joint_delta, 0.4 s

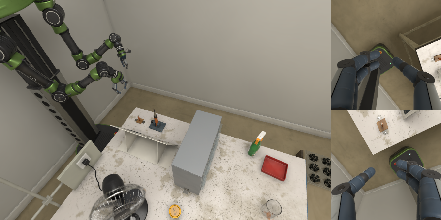R joints -26 14 102 20 -81 151, 526 41 1083, 0 0 -100, -52 -85 0, 41, tips 0 -30 146, 12 28 147, -12 28 147. L joints 30 -2 121 39 -103 121, 430 342 1081, 0 0 -100, 72 -69 0, 23, tips 0 20 145, 12 -19 146, -12 -19 146. Torso joints 804. Base. Camera 1163 -808 1915, -23 63 -74, 97 24 -10

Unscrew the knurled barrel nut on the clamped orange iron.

R502498503501499499501t500500500i500500500m500500500 L498498503499500502501t500501500i500500500m500500500 B539581467
